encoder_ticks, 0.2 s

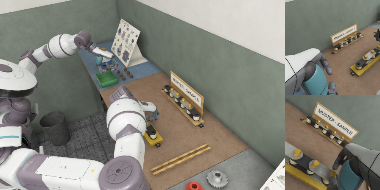R joints 141 48 -100 126 -118 79 -98, 688 -102 912, -1 -1 -100, 100 0 -1, 11, tips 24 36 133, 26 80 135, 9 54 88. L joints 125 82 -69 121 95 -68 32, 634 330 1024, -6 -25 -97, -97 24 0, 11, tips 24 -36 133, 26 -80 135, 9 -54 93. Torso joints 279. Base. Camera 391 -887 1693, 28 76 -58, 91 -41 -10
3653,2589,908,3477,707,2941,935,11,24,36,133,26,80,135,9,54,88,3470,2982,1266,3427,3132,1276,2409,11,24,-36,133,26,-80,135,9,-54,93,279,0,0,2048

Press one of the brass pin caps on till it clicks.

3672,2589,914,3474,730,2947,927,11,24,36,133,26,79,135,9,54,92,3472,2982,1267,3426,3134,1275,2410,11,24,-36,133,27,-80,136,9,-54,92,277,0,0,2048
